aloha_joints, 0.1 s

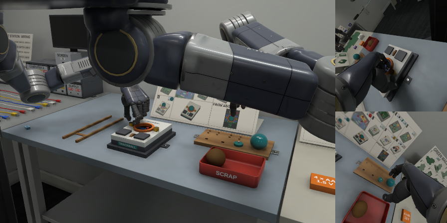R joints 78 81 -79 117 64 -74 38, 458 -294 152, 0 0 -100, 100 0 0, 63, tips 15 8 124, 24 85 125, 7 86 126, -10 40 66, -21 40 59. L joints 28 58 -67 82 90 -93 -70, 426 41 53, 0 -1 -100, 48 88 -1, 14, tips 17 -27 106, 18 -67 108, 6 -43 74, -10 -40 66, -21 -39 60. Torso joints 519. Base. Camera -270 -466 382, 83 45 -32, 48 -88 0
[0.487, 1.005, -1.169, 1.437, 1.565, -1.627, -1.221, 0.14, 0.017, -0.027, 0.106, 0.018, -0.067, 0.108, 0.006, -0.043, 0.074, -0.010, -0.040, 0.066, -0.021, -0.039, 0.060, 1.353, 1.413, -1.382, 2.036, 1.119, -1.292, 0.665, 0.65, 0.015, 0.008, 0.124, 0.024, 0.085, 0.125, 0.007, 0.086, 0.126, -0.010, 0.040, 0.066, -0.021, 0.040, 0.059, 0.519, 0.000, 0.000, 0.000]

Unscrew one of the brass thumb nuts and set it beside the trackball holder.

[0.422, 1.040, -1.172, 1.356, 1.600, -1.696, -1.376, 0.12, 0.017, -0.028, 0.106, 0.017, -0.067, 0.108, 0.006, -0.043, 0.075, -0.011, -0.040, 0.066, -0.020, -0.039, 0.060, 1.353, 1.413, -1.382, 2.035, 1.119, -1.291, 0.664, 0.65, 0.015, 0.008, 0.124, 0.024, 0.085, 0.125, 0.007, 0.086, 0.126, -0.010, 0.040, 0.066, -0.022, 0.039, 0.059, 0.519, 0.000, 0.000, 0.000]
